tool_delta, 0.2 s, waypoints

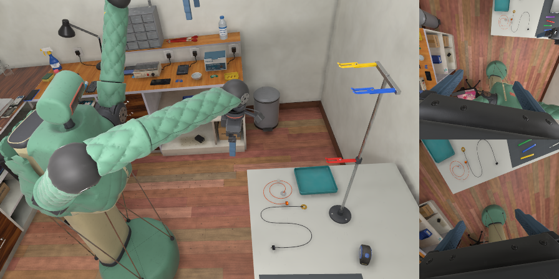R 1 745 764, -7 100 0, -16 -1 -99, 110. L -109 398 1123, 0 100 0, -20 0 -98, 110. Camera 2033, -8 69 72, 99 12 0

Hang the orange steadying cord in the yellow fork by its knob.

R529485547501500499500 L499500500500500500500
